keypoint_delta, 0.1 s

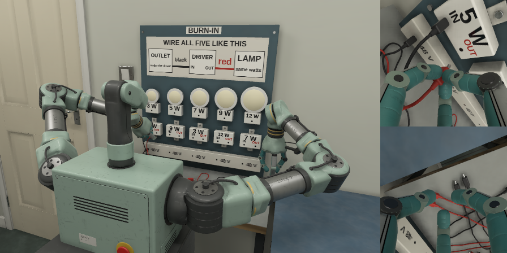R 328 450 960, 5 99 10, -95 8 -29, 24, tips 0 -20 147, 17 10 147, -17 10 147. L -180 409 1234, 28 62 73, 23 -78 58, 4, tips 0 6 142, 12 -4 145, -11 -4 145. Base. Camera 583, 1 28 96, 100 -2 0

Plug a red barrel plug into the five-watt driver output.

R500500500505499501496500498t500500500i500501500m500501500 L508501518494500501497493506t500494497i474507483m526507483
